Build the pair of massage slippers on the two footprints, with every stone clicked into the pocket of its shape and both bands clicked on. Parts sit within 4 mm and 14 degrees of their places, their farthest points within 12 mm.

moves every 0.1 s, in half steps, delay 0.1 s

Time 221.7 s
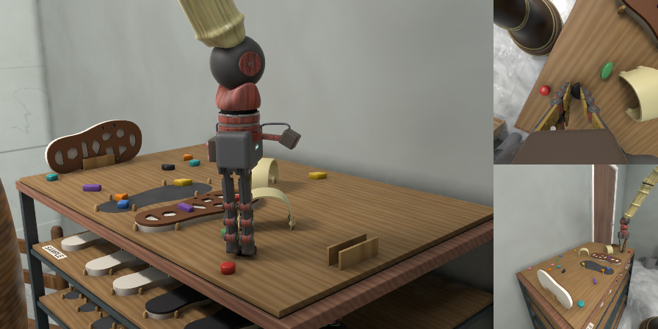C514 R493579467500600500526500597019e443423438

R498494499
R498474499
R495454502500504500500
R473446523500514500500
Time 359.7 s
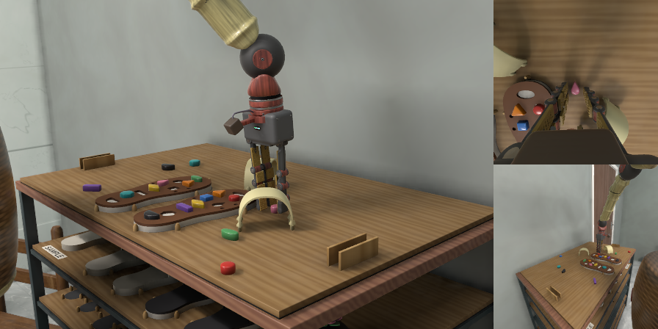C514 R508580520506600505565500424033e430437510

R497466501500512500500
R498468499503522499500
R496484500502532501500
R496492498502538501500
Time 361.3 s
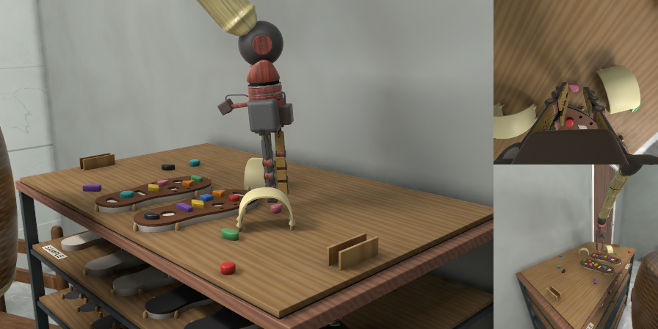C514 R508574520507600502473503404033e428433512

R498494499502540501500
R496494498502540501500
R496496500502538501500
R497494501502538501500
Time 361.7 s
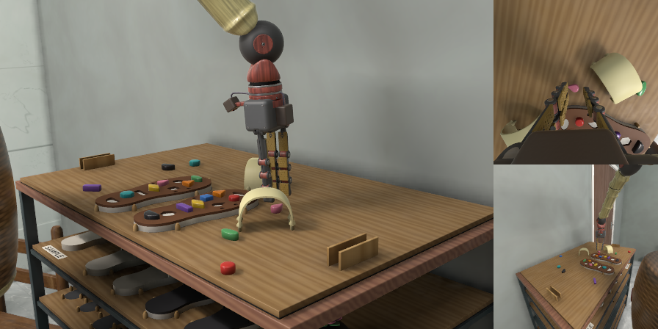C514 R508574520507600501447504415033e428432512

R497494501500540500500
R498494499500540500500
R498494499502540501500
R498494499502540501500
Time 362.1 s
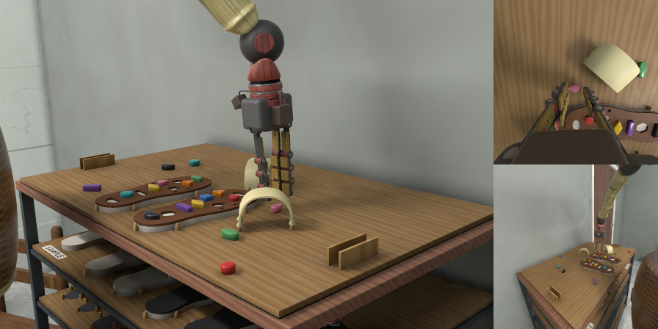C514 R508573520506600500426504433033e428432512

R497494501502540501500
R496496500502540501500
R497496501502540501500
R497496501502540501500
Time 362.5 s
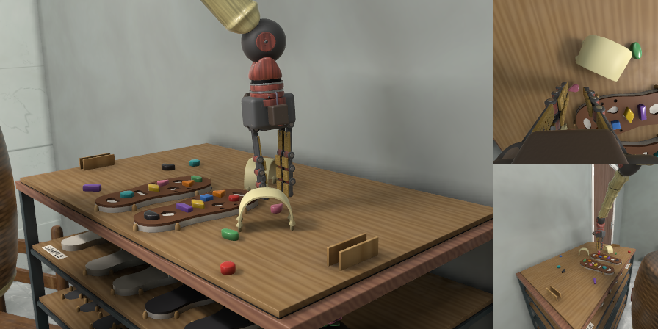C514 R508573520505600499409504458033e428433512

R497494501502540501500
R496496500501540503500
R496496498501540503500
R497496501502538501500
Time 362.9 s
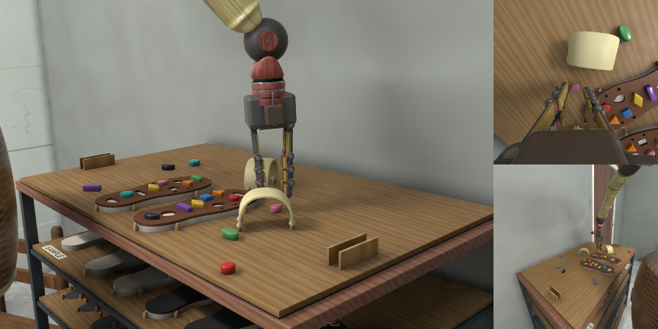C514 R508573520503600499401503485033e429433513

R497494501500540500500
R497494501500540500500
R497496501502540501500
R497496501502540501500
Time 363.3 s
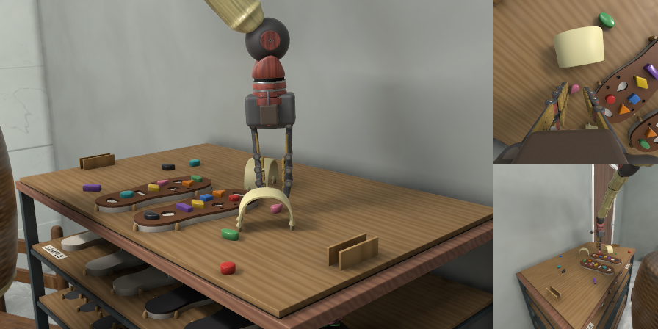C514 R508573520503600499401503514033e429433513

R498496499502540501500
R499494502502540501500
R499494502502540501500
R497494501500538500500
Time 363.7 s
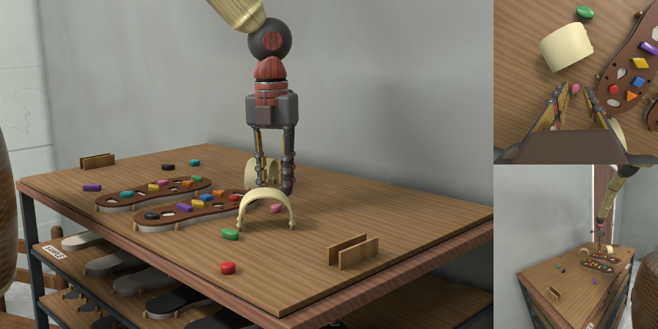C514 R509573520501600499409501542033e429434513

R497496501500538500500
R497496501502536501500
R497496501502532501500
R497498501502526501500
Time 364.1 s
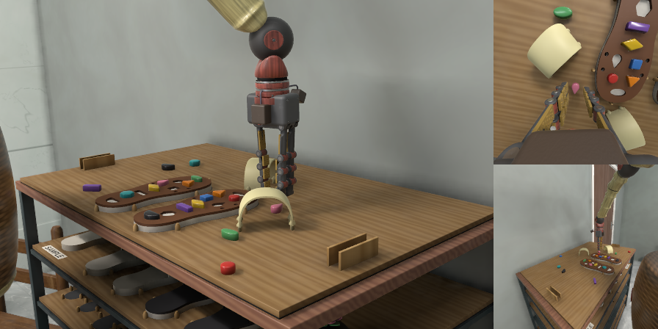C514 R509573521501600500423501564033e430434513

R497498501500522500500
R497496501500516500500
R496496500500510500500
hold
